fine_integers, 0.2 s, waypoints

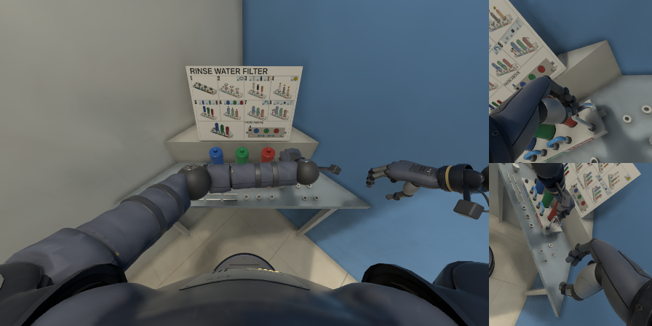R 339 -417 282, 1 0 -100, 79 61 0, 41, tips 15 19 124, 23 74 125, 6 75 125, -10 40 66, -21 39 60. L 501 -189 173, 18 -1 -98, -98 1 -18, 0, tips 16 -45 124, 24 -53 125, 7 -52 125, -9 -41 60, -21 -40 54. Base. Head 0 55. Camera 118 2 737, 58 0 -82, 0 -100 0
33926,-41684,28230,13824,28154,28,4101,1462,1869,12402,2340,7448,12496,650,7492,12493,-972,4007,6582,-2100,3871,5981,50055,-18920,17322,-21158,21423,-2009,0,1600,-4468,12421,2387,-5318,12545,691,-5244,12519,-949,-4110,6008,-2132,-4034,5431,0,0,0,-5,9599

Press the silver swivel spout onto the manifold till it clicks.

34205,-41818,28130,13834,28178,25,4088,1402,1894,12393,2337,7443,12498,688,7545,12508,-980,4060,6522,-2087,3914,5940,50216,-18876,17307,-21210,21453,-1833,0,1562,-5091,12217,2288,-4919,12404,638,-4703,12323,-964,-4036,6048,-2077,-4001,5464,4,-4,0,1,9597
